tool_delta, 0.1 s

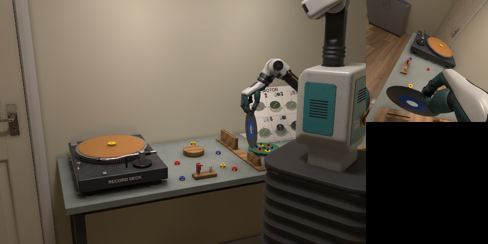R 297 471 1697, 0 99 -14, -99 -2 -10, 0, tips 15 42 124, 23 52 126, 7 52 124, -10 41 57, -22 41 51. Base. Camera 716, 0 29 96, 100 1 0

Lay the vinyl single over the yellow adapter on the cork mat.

R492511496497510517500t506540475i495479489m498484490r500501499l501499500 B500500500
